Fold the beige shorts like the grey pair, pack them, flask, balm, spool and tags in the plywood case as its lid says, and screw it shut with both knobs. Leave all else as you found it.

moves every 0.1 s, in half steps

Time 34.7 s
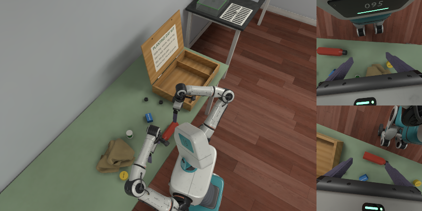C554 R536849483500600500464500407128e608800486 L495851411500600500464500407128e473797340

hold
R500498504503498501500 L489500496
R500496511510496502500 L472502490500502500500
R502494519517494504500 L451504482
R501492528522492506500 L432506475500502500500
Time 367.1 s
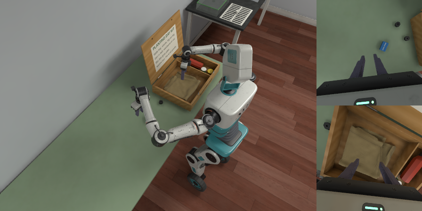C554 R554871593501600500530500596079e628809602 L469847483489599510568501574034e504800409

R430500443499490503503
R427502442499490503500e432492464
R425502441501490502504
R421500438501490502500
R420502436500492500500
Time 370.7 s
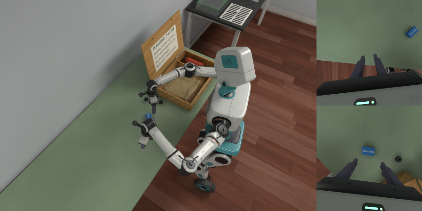C554 R490875511499600499473500596090e556809549 L478847422486599504534501594034e539800368

R480536485499498507500
R480540483499498509500
R480542485497498508500
R485542489497498508500
R488542492499498507500
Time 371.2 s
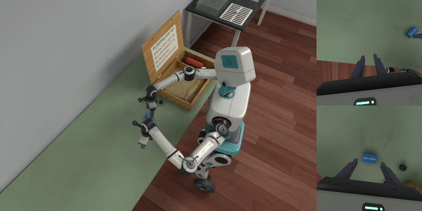C554 R485887507492600497471500596090e555815546 L478847422486599504534501594034e539800368

R491540493
R494540496499500503500
R495540498
R496538502
R497534499
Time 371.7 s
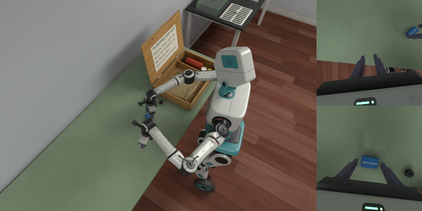C554 R483898507491600497471500596090e556821543 L478847422486599504534501594034e539800368

R497532499
R499524498
R500516500
R500510500
hold
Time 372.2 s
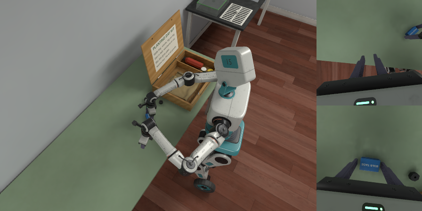C554 R483903506491600497471500596090e556824541 L478847422486599504534501594034e539800368

hold
hold
R498498501500500500497
hold
R500500500
hold
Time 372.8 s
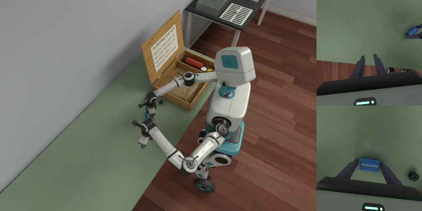C554 R483902506491599497471500596087e556824541 L478847422486599504534501594034e539800368

R501500502500500500497
hold
R500500500500500500497
hold
R500500500500500500497
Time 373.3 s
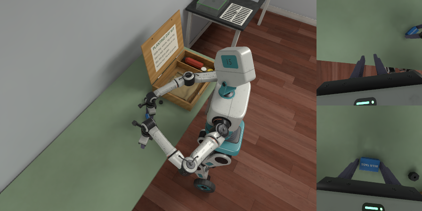C554 R483903507490599497471500596078e556824541 L478847422486599504534501594034e539800368

R500500500
R500500500500500500497
hold
R500500500500500500497
hold
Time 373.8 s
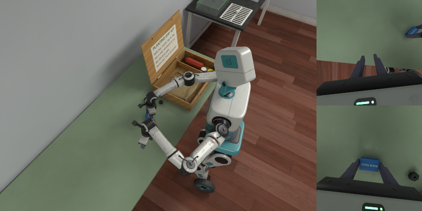C554 R483903507490599497471500596072e556824541 L478847422486599504534501594034e539800368

R500500500500500500497
hold
R500500500500500500497
hold
hold
R500500500500500500497
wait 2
R500494500 L497498508503496497500
R500488500500498500500 L494496516505490491500
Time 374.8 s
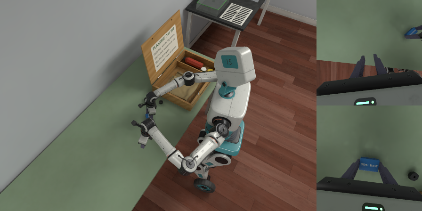C554 R483902507490599497471500596069e556824542 L478847424488599506531498595034e539800368

R500482500 L492494523507486486500
R503478501500496500500 L490494528510482483500
R503474503 L486492532513478479500
R503470503500496500500 L485492535515478478503
R505472502 L487492536513478479500
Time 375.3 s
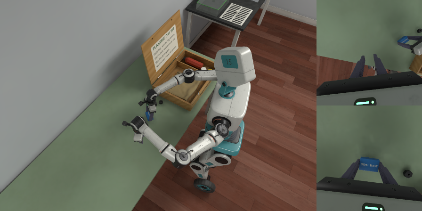C554 R484895507490599497467500595069e556820545 L475845432504599516511484598034e531797377

R506472504500498500500 L487490536513476479500
R508472503500496500500 L485490535513476479500
R509474505 L485492535513478479500
R509474505501496497500 L487492536513478479500
R508474508501494497500 L487490536513476479500
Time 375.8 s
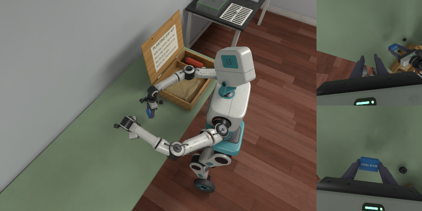C554 R486887508491600497464500593069e556816549 L471842442520593531484472595037e524797388

R510476509500490500500 L486490534513476479500
R512476512500486500500 L485492535513476479503
R517474519500484500500 L485492537515478478500
R521472524500482500500 L487492536515478478504
R523472529499482498500 L485490537513476479500
